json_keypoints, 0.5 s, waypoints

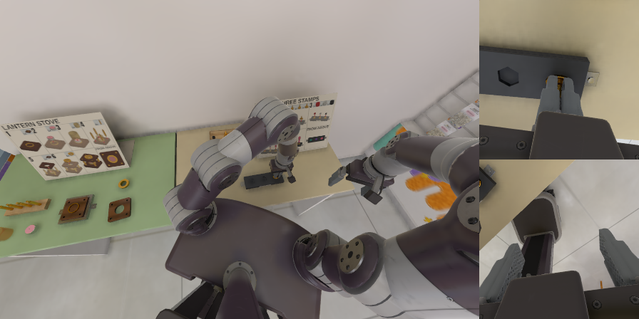R 303 -256 276, 1 1 -100, 0 -100 -1, 94. L 388 -44 45, 0 -1 -100, 43 -90 1, 6. Base. Camera 5 21 781, 47 17 -87, 33 -94 0
{"right": {"points": [301.9, -257.1, 395.8, 303.2, -199.4, 276.1, 303.2, -313.4, 275.5]}, "left": {"points": [387.1, -43.1, 164.5, 393.2, -55.7, 44.6, 381.8, -32.1, 44.4]}, "base": [0.0, 0.0, 0.000]}

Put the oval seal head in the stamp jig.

{"right": {"points": [303.0, -255.7, 395.9, 303.2, -198.9, 275.8, 303.2, -312.9, 276.0]}, "left": {"points": [387.4, -43.1, 164.4, 396.9, -63.0, 44.6, 378.5, -25.0, 44.3]}}
